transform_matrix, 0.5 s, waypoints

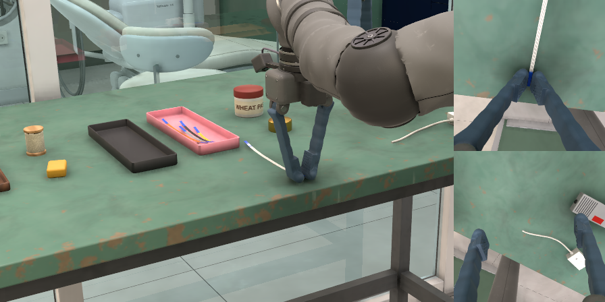R 543 -188 144, 0 0 -100, 9 -100 0, 124. L 565 48 13, 0 0 -100, -63 -78 0, 5. Camera 205 1074 429, 40 -85 -33, -91 -42 -4
right matrix: 0.996 0.087 0.001 0.543 0.087 -0.996 0.000 -0.188 0.001 0.000 -1.000 0.144; gripper: 0.124
left matrix: 0.775 -0.631 0.000 0.565 -0.631 -0.775 -0.002 0.048 0.001 0.002 -1.000 0.013; gripper: 0.005

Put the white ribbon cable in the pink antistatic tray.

left matrix: 0.772 -0.631 0.072 0.566 -0.629 -0.775 -0.060 0.048 0.093 0.001 -0.996 0.038; gripper: 0.006
